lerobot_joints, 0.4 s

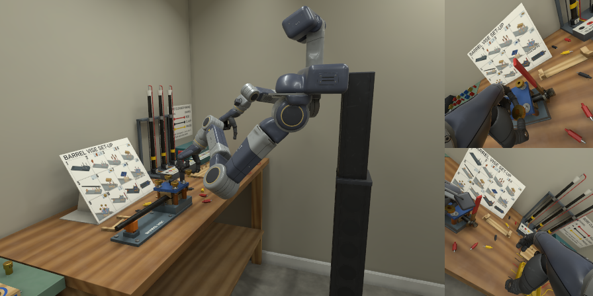R joints 59 96 -77 123 68 -82 65, 443 -185 275, 0 0 -100, 100 0 0, 69, tips 15 5 125, 24 89 126, 6 89 126, -10 40 66, -21 39 59. L joints 17 47 -60 98 10 -102 60, 519 73 150, -1 0 -100, -97 -24 1, 14, tips 17 -26 107, 18 -65 108, 7 -45 63, -10 -42 57, -22 -41 51. Torso joints 652. Base. Camera -58 1120 501, 37 -91 -20, -93 -37 -2
{"right_j1.pos": 58.9, "right_j2.pos": 95.7, "right_j3.pos": -77.4, "right_j4.pos": 122.6, "right_j5.pos": 67.7, "right_j6.pos": -81.8, "right_j7.pos": 65.5, "right_grip.pos": 72, "right_thumb_x.pos": 14.9, "right_thumb_y.pos": 5.0, "right_thumb_z.pos": 124.6, "right_index_x.pos": 24.0, "right_index_y.pos": 88.9, "right_index_z.pos": 125.8, "right_middle_x.pos": 6.2, "right_middle_y.pos": 89.0, "right_middle_z.pos": 125.7, "right_ring_x.pos": -9.8, "right_ring_y.pos": 40.0, "right_ring_z.pos": 65.9, "right_little_x.pos": -21.1, "right_little_y.pos": 39.3, "right_little_z.pos": 59.4, "left_j1.pos": 17.2, "left_j2.pos": 46.8, "left_j3.pos": -60.5, "left_j4.pos": 98.5, "left_j5.pos": 9.8, "left_j6.pos": -101.7, "left_j7.pos": 59.6, "left_grip.pos": 15, "left_thumb_x.pos": 17.2, "left_thumb_y.pos": -26.0, "left_thumb_z.pos": 107.1, "left_index_x.pos": 18.4, "left_index_y.pos": -65.2, "left_index_z.pos": 108.0, "left_middle_x.pos": 6.6, "left_middle_y.pos": -44.9, "left_middle_z.pos": 62.6, "left_ring_x.pos": -10.4, "left_ring_y.pos": -41.9, "left_ring_z.pos": 56.6, "left_little_x.pos": -21.7, "left_little_y.pos": -41.3, "left_little_z.pos": 51.4, "t1.pos": 651.8, "forward.pos": 0.0, "left.pos": 0.0, "turn_left.pos": 0.0}

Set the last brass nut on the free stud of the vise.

{"right_j1.pos": 58.9, "right_j2.pos": 95.7, "right_j3.pos": -77.2, "right_j4.pos": 122.7, "right_j5.pos": 67.9, "right_j6.pos": -81.8, "right_j7.pos": 65.5, "right_grip.pos": 72, "right_thumb_x.pos": 14.9, "right_thumb_y.pos": 5.3, "right_thumb_z.pos": 124.6, "right_index_x.pos": 24.1, "right_index_y.pos": 88.7, "right_index_z.pos": 125.8, "right_middle_x.pos": 6.2, "right_middle_y.pos": 89.1, "right_middle_z.pos": 125.8, "right_ring_x.pos": -9.8, "right_ring_y.pos": 39.9, "right_ring_z.pos": 65.8, "right_little_x.pos": -20.8, "right_little_y.pos": 39.3, "right_little_z.pos": 59.4, "left_j1.pos": 17.1, "left_j2.pos": 46.4, "left_j3.pos": -60.8, "left_j4.pos": 92.5, "left_j5.pos": 8.8, "left_j6.pos": -95.8, "left_j7.pos": 59.3, "left_grip.pos": 0, "left_thumb_x.pos": 17.9, "left_thumb_y.pos": -35.8, "left_thumb_z.pos": 102.9, "left_index_x.pos": 19.7, "left_index_y.pos": -53.9, "left_index_z.pos": 103.1, "left_middle_x.pos": 6.6, "left_middle_y.pos": -44.9, "left_middle_z.pos": 62.5, "left_ring_x.pos": -10.6, "left_ring_y.pos": -42.1, "left_ring_z.pos": 56.5, "left_little_x.pos": -21.4, "left_little_y.pos": -41.7, "left_little_z.pos": 50.9, "t1.pos": 651.8, "forward.pos": 0.0, "left.pos": -0.1, "turn_left.pos": 0.0}
